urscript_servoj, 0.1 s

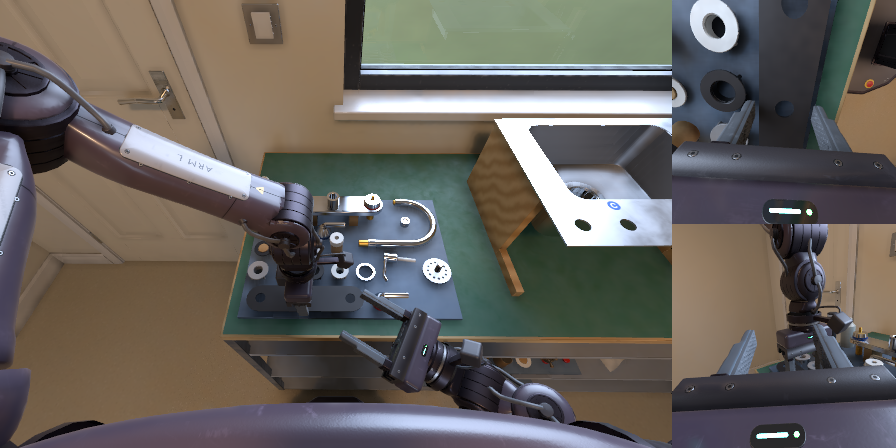R joints -47 22 0 129 -45 28 4, 287 -36 186, 47 86 19, 88 -48 0, 65. L joints 105 15 -131 110 -51 1 90, 385 69 40, 0 0 -100, -100 1 0, 65. Torso joints 762. Base. Head 0 53. Camera 128 -1 644, 60 0 -80, 0 -100 0
servoj([-0.8214, 0.3850, 0.0040, 2.2526, -0.7919, 0.4974, 0.0637]) # right
rq_move(105) # right
servoj([1.8276, 0.2661, -2.2866, 1.9260, -0.8874, 0.0231, 1.5660]) # left
rq_move(105) # left
set_torso([0.762])
set_base([0.000, 0.000, 0.0000])
set_head([0.0006, 0.9248])

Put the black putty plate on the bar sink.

servoj([-0.8161, 0.3860, -0.0021, 2.2376, -0.7927, 0.5036, 0.0540]) # right
servoj([1.7669, 0.2840, -2.2603, 1.8999, -0.9150, -0.0152, 1.5341]) # left
set_torso([0.766])
set_base([0.000, 0.000, 0.0001])
